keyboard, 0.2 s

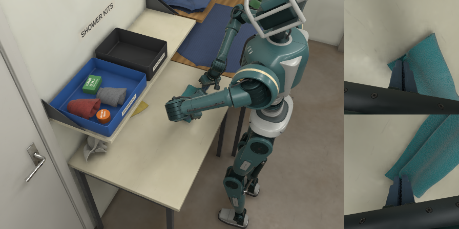R 164 1441 1424, -31 95 8, -85 -24 -47, 3. L 69 1444 1232, -29 94 20, -30 -28 91, 2. Base. Camera 2255, -1 76 65, 100 1 0

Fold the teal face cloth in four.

-
